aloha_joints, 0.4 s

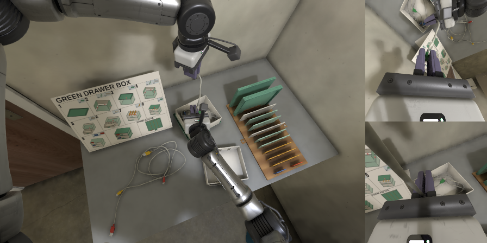R joints 23 8 -54 97 -23 -45 -132, 541 70 191, 87 38 -32, 40 -92 0, 3. L joints 115 24 -115 96 110 -73 -38, 542 89 422, 4 -2 -100, -98 20 -5, 10. Torso joints 576. Base. Head 17 66. Camera 217 17 802, 39 12 -91, 29 -96 0
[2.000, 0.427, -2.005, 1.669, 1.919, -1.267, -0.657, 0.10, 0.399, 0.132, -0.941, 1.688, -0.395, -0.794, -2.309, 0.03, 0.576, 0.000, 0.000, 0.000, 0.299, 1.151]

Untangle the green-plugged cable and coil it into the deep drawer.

[1.930, 0.320, -2.043, 1.529, 1.933, -1.227, -0.559, 0.00, 0.411, 0.165, -0.917, 1.555, -0.407, -0.645, -2.253, 0.00, 0.577, 0.000, 0.000, 0.000, 0.298, 1.151]
